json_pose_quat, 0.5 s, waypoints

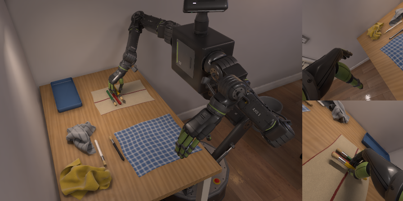R 374 -293 819, 0 0 -100, 100 9 0, 10, tips 16 36 124, 21 61 126, 4 60 125, -12 57 121, -28 57 109. L 337 456 1065, 0 0 -100, -100 0 0, 96, tips 15 12 123, 21 -106 124, 4 -106 125, -13 -107 122, -28 -104 102. Base. Camera 677 915 1672, -31 -73 -60, -91 42 -4
{"right": {"position": [0.374, -0.293, 0.819], "rotation": [0.002, 0.676, 0.737, -0.001], "gripper": 0.010, "thumb": [0.016, 0.036, 0.124], "index": [0.021, 0.061, 0.126], "middle": [0.004, 0.060, 0.125], "ring": [-0.012, 0.057, 0.121], "little": [-0.028, 0.057, 0.109]}, "left": {"position": [0.337, 0.456, 1.065], "rotation": [0.001, 0.707, -0.707, 0.001], "gripper": 0.096, "thumb": [0.015, 0.012, 0.123], "index": [0.021, -0.106, 0.124], "middle": [0.004, -0.106, 0.125], "ring": [-0.013, -0.107, 0.122], "little": [-0.028, -0.104, 0.102]}, "base": [0.000, 0.000, 0.000]}

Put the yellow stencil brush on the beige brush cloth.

{"right": {"position": [0.375, -0.291, 0.813], "rotation": [0.002, 0.677, 0.736, 0.000], "gripper": 0.000, "thumb": [0.015, 0.051, 0.119], "index": [0.021, 0.049, 0.122], "middle": [0.005, 0.056, 0.124], "ring": [-0.013, 0.055, 0.121]}, "left": {"position": [0.338, 0.457, 1.065]}}
